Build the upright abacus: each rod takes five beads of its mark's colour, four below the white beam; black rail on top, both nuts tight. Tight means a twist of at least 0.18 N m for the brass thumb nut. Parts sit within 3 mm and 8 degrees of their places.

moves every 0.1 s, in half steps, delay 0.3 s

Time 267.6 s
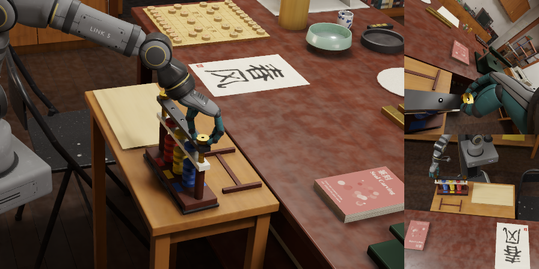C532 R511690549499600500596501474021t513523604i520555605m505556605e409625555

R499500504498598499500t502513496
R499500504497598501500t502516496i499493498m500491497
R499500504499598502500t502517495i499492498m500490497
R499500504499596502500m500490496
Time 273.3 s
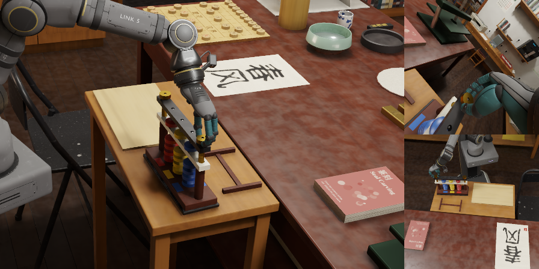C532 R511690548500600501540501408021t512523604i520556605m506556605e421629560

R501498503499558502500t503513497i499494498m499493498
R499498504499510502500t501504499i500498499m500497499
R499498504499462502500t500499500i500501500m501500500
R497498503500416500500t500498500i500501500m500501500e429434479
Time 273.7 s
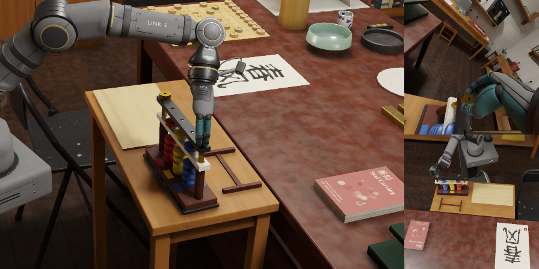C532 R511690548501600500485500401021t512523604i520556605m506556605e434640564

R497498501502388501500t500498500i500501500m500501500
R497498501500374500500t500498500i500502500m500502500
R500496500500370500500t500496500i500504500m500504499
R502496501500370500500t500497500
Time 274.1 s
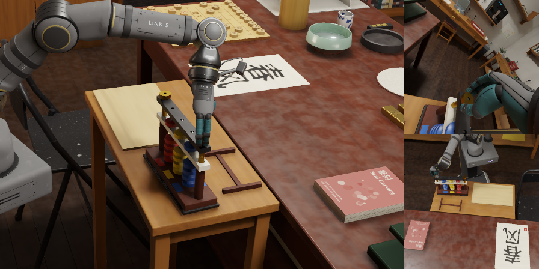C532 R511690549500600500496500400024t512521604i520557605m506558606e432637563

R503496499502370501500m500501500
R503496497500374500500
R503496497500378500500e476498452
R503498497501380498500
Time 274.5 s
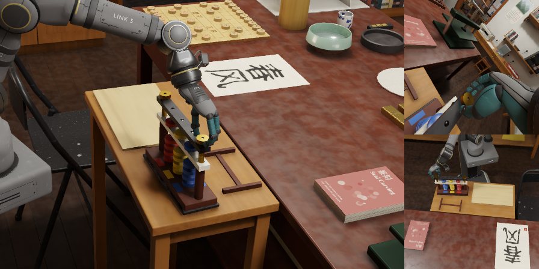C532 R511690549499600500568501426031t512518604i520561605m506561605e415626559

R503498497503378499500
R503498499504374499500m500501500
R502498501504370499500
R500500500504370499500
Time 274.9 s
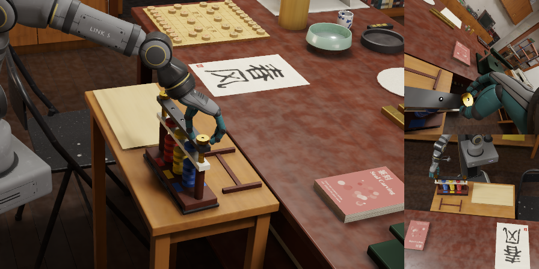C532 R510690549498600499600502493031t512518604i520562605m506561605e409625552

R501502498504370499500
R501504498504382501500
R502504501504400501500
R499502502501432503500
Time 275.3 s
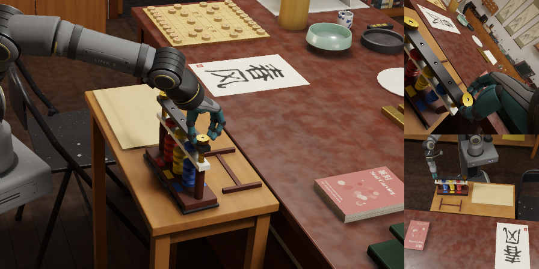C532 R511690548500600498576501565032t512517604i520562605m506562605e415634535

hold
hold
hold
hold
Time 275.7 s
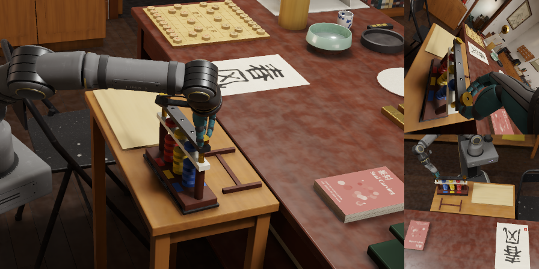C532 R511690548500600500523500597032t512517604i520562605m506562605e430649530

R502500501502500501500t501501500i500499500m500499500
Rt501505500i500495500m500495500
R500502500503502499500
R499500502500506500500i500495500m500495500
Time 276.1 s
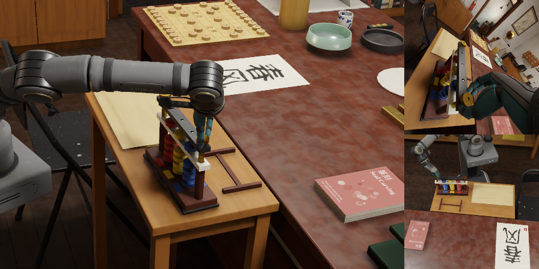C532 R510690548500600500518500598032t512517604i520562605m506562605e432650531

R499500502500520500500t500499500i500498500m500498500
R499500502500536500500t500504499i500497499m499497499
R498502499500560500500t501512497i499495499m499495498e439450488
R499500497500580500500t502518495i499493498m499493497
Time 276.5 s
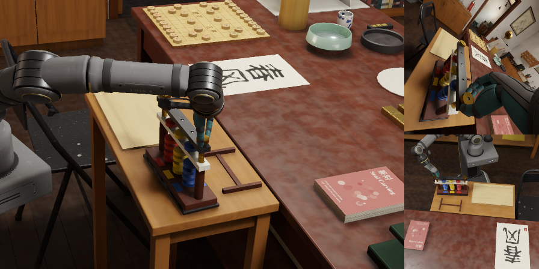C532 R511690548500600501520499598024t513521604i520557606m506558606e431650530

R501500498500592500500t502517495i499492498m500492497
R500498500500596500500t502517495i499491497m500490496
R500496500500596500500
R502496501500596500500t501514496i499492498m500492497
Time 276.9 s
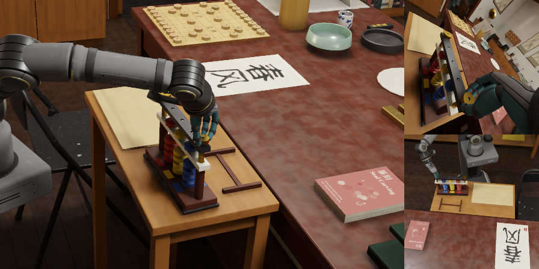C532 R510691548500600501555500584021t513523604i520556605m505557605e423643529

R501494503500596500500t502516495m500491497
R501494503499596502500
R503494503500596500500
R504494501498596499500
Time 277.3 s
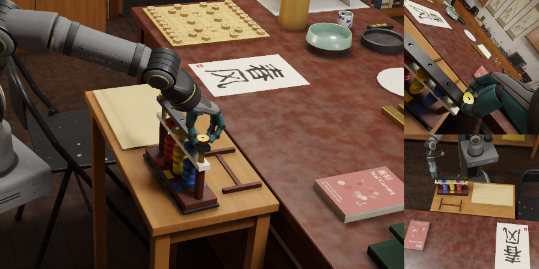C532 R510691548500600501592500539021t513523604i521556605m505557605e412630539

R504496501498596499500
R502496501498596499500
R502496501498598499500
R502498501498598499500
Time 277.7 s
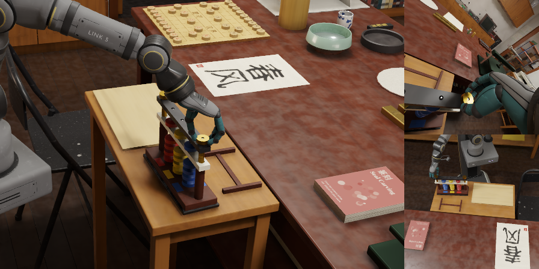C532 R511691548500600501598501481021t513523604i521555605m506556605e409625553

R501498503497598501500e556522510
R501498503497596501500
R501500504499596502500
R499500504499598502500
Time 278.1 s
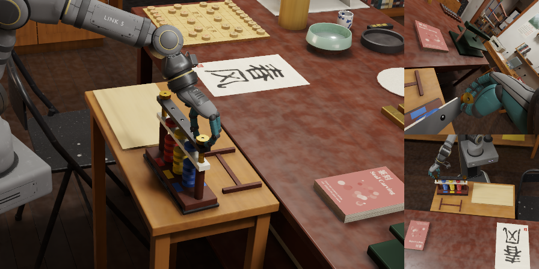C532 R511691548500600501571501429021t513523604i521555605m506556605e412625559

R499500504499598502500t503517495i498492498
R501500504499594502500
R501500503499580502500
R501500503499558502500t502513496i499493498m500493497
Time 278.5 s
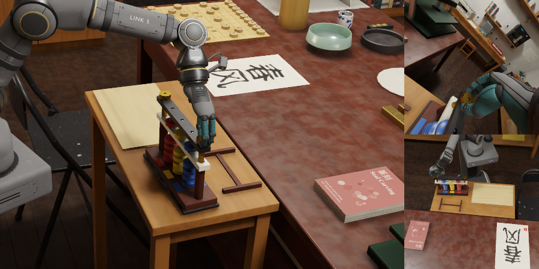C532 R511691549501600501519501402021t513523604i521556605m506557605e424631561

R499500502499510502500t500504499i500498499m500497499
R499500504499462502500t500499500i500501500m500501500
R497498503499416502500t500498500i500501500m500501500
R497498501499388502500t500498500i500502500m500502500e409428474
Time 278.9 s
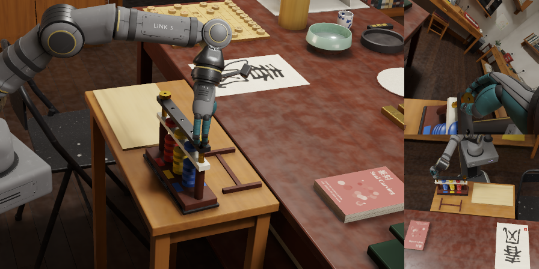C532 R511691549501600500474501403021t513523604i520556605m506557605e436641564

R497498501500374500500t500498500i500502500m500502500
R500496500500370500500t500496500i500504500m500503500
R503496499500370500500t500497500i500503500
R503496497502370501500
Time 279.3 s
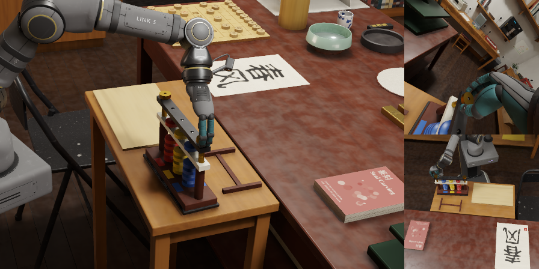C532 R511691549500600500524500403026t513521604i520558605m506559605e427633563

R503496497503374499500
R503496497503380499500
R503498499501384498500e493510437
R503498499501382498500
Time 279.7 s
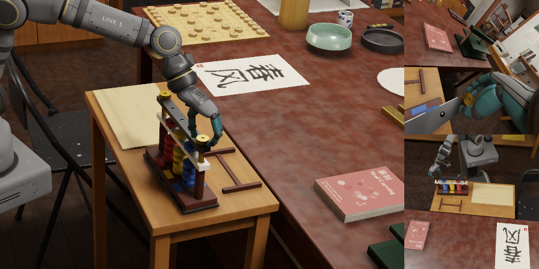C532 R510690549498600500586502449031t513518604i520561605m506562605e412625558

R503498499503376497500
R501498498505370497500
R501500498504368499500
R501502498504368499500
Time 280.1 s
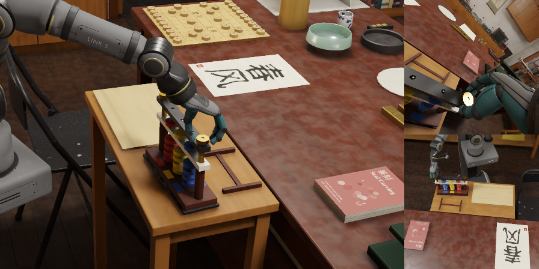C532 R510690548499600499598501519031t513518604i520561605m506562605e409626549

R502502501503380499500
R502502501502398501500
R499502502502430501500
R499502502501462503500
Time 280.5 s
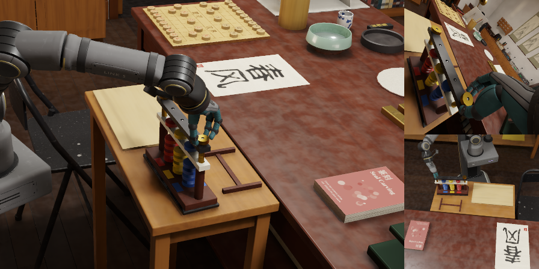C532 R510690548500600500555500584032t513518604i520561605m506562605e419638532

hold
hold
hold
R498498499500502500500t500503500i500497500m500496500
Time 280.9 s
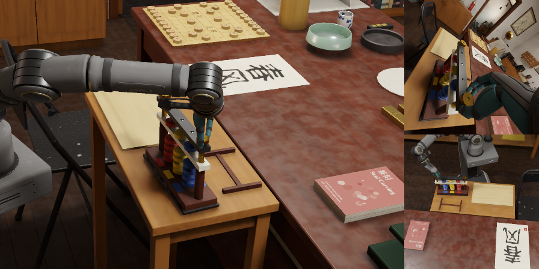C532 R511691548500600501518499598032t513518604i520561605m506562605e431650530

Rt500505500i500495500m500494500
R498498499499504502500
R499500502499506502500t500504500i500495500m500498500
R499500502499518502500t500503500m500500499
R500500500500532500500t500504499i499498499m499495498
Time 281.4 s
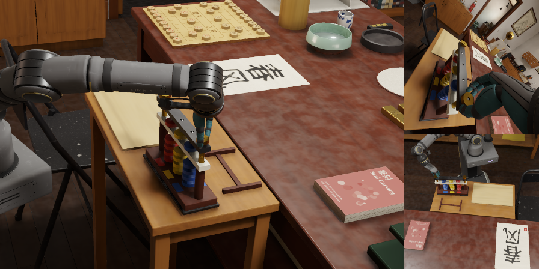C532 R510690548500600500518500598027t513520604i520559605m506559606e431650530

R500500500500554500500t501511497i499496498m499492497
R500500500498572499500e433442499
R500500500498582499500t501512497i499494499m500492498
R500498500500586500500t501513496m500491497
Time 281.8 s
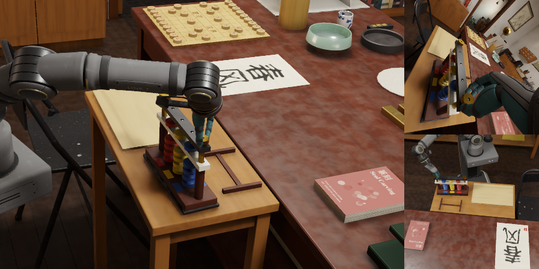C532 R510691548499600500531500595022t513522604i520556605m505558605e426646530

R500498500501588498500t501514496i499493498
R502496501500588500500
R502496501498588499500
R502496501498584499500m499490497
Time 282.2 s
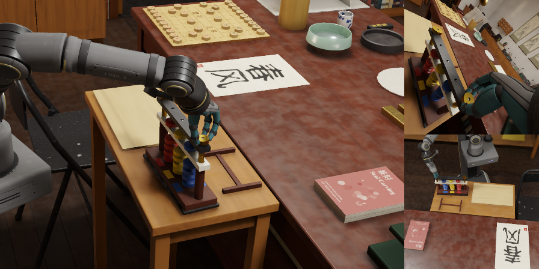C532 R510691548499600500567501574020t513523604i520556605m505557605e417637532

R502496501498572499500t501512497i499495499m499492498
R502498501500558500500t501509498i499496500m500493498
R502498501501546498500i499496499
R500498500501542498500t501512497i499495499m500492497
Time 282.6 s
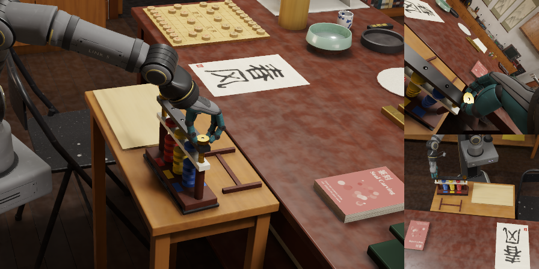C532 R510691549499600500596501529020t513523604i521555605m506557605e410628544

R500498500500540500500t502514496i499495498
R502498501500540500500t502515495i498494498m499491496
R501498498498540499500
R501498498498540499500t503515495
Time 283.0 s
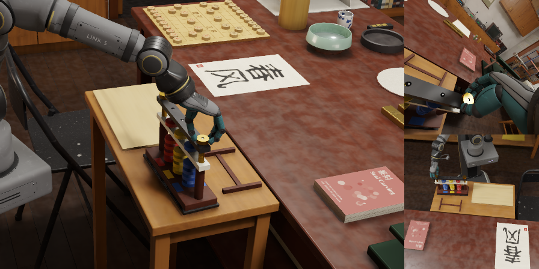C532 R510690549500600500600500497021t512523604i520555605m506557606e408625552

R501498498500540500500m499491497
R501498498500540500500
R501498498500540500500
R501498498499542502500
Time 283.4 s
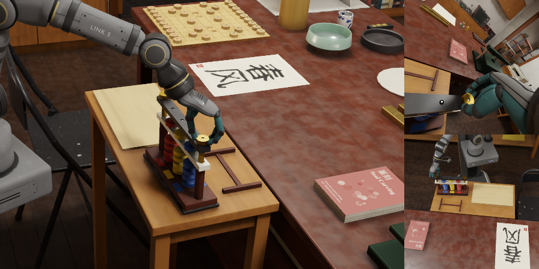C532 R511691549500600500596500473021t511523604i520555605m506557605e409624556

R499498497499542502500t506516496
R499498497500540500500
R498498499500528500500
hold
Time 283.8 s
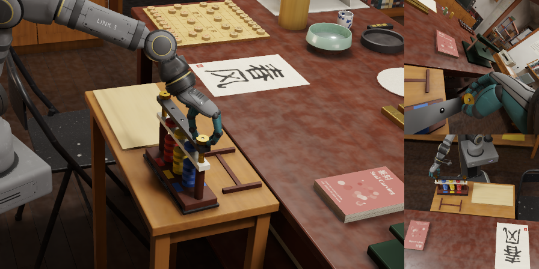C532 R511691549500600500587500451021t510523604i520554605m505557606e410625558

hold
hold
hold
Rt507515495i499493498m500493497
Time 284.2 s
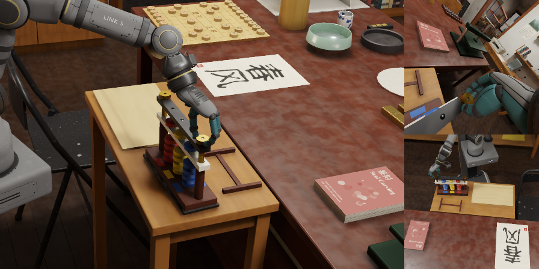C532 R510690549500600500577500436020t510523604i520556605m505556605e412625559

R501498503500508500500
R501498503500522500500
R501498503500534500500
R502498501500542500500t508516495
R502498501500536500500
Rt511516495i498492498
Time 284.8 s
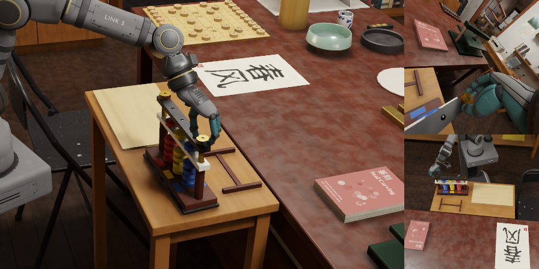C532 R510690549500600500574500433020t510523604i520556605m505556605e413626560

hold
hold
Rt509512497i499494498m500494498
R501498503500498500500t503504499i500498499m500498499
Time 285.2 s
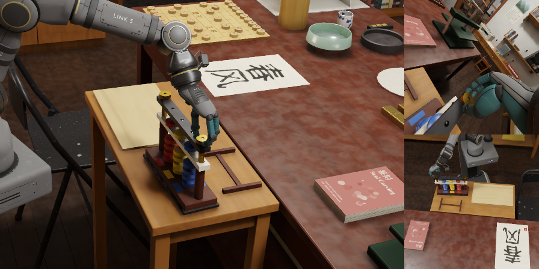C532 R511690549500600500559500419020t508524604i520555605m505556605e416627561

R501498503500496500500t500499500i500501500m500501500
R501498503500496500500t500499500i500502500m500501500
R502500501499496502500t501498500i500502500m500501500
R500500500499496502500t501498500i500502500m500502500
Rt502494500i500505500m500505500
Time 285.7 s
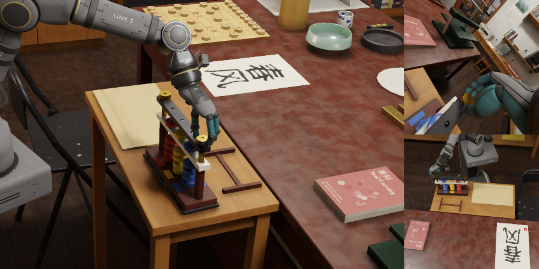C532 R511690549500600500560500420022t508522604i521556605m506557605e416627561

R500500500500498500500t503494501m500506500
Rt503496501i500504501m500504500
Rt503498501m500501500
Ri499501500
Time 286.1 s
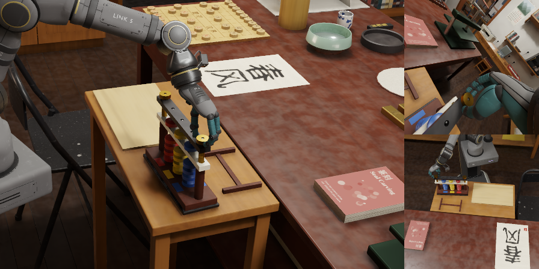C532 R511690549499600500561500421028t508519604i521559605m506560605e416627561

R502496501
R500482500
R499466502t501498500i500502500m500502500
R494448500t501493500i500508500m500507500
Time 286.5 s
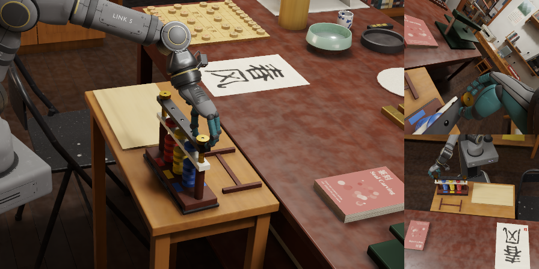C532 R511690549500600500562500421036t512515605i520563606m506564605e416627560

R485436501t500487500i500513500m500513500
R463436503t500485500i500515500m500515500
R438440503
R413450503
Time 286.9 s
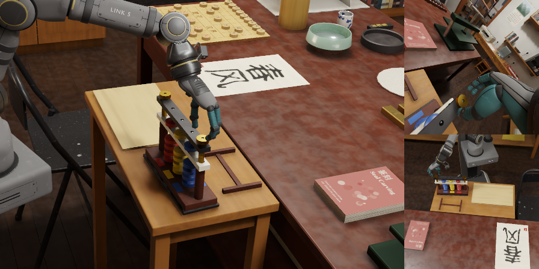C532 R510684549500600500562500421044t513511605i520568605m506568605e415626561

R400458503
R399464505
R408470505
R427476503
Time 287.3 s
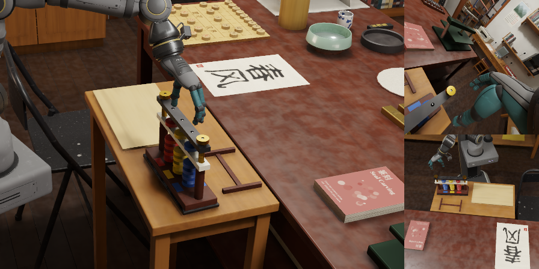C532 R499674549500600500562500421070t513498605i520580605m506581605e404623563

R449484502e449502521
R472490501
hold
hold
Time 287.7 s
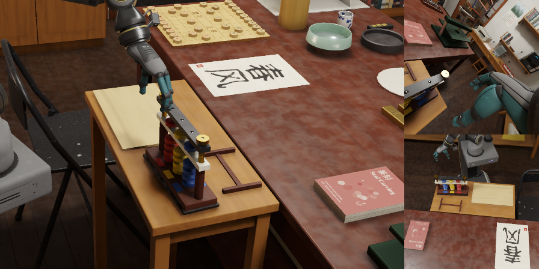C532 R482668550500600500562500422070t513498605i520581605m506581605e385621568

hold
hold
hold
R503500499
hold
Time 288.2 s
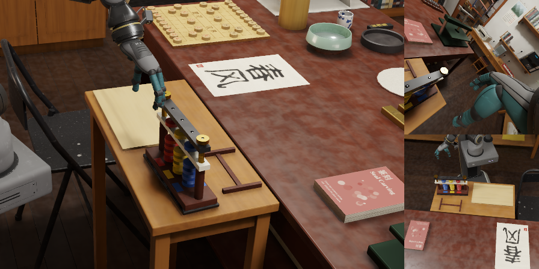C532 R480668550500600500562500421070t513498605i520581605m506581605e384621569

hold
hold
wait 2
R502500501
hold
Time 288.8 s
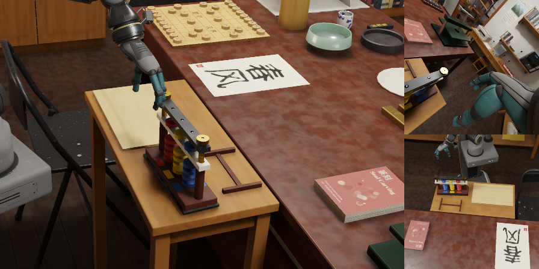C532 R481668550500600500562500421070t513498605i520581605m506581605e384621569

hold
hold
hold
hold
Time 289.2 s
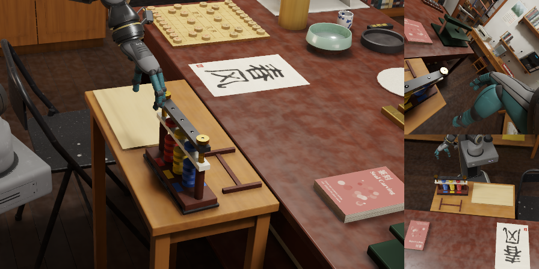C532 R481668550500600500562500421070t513498605i520581605m506581605e384621569

done
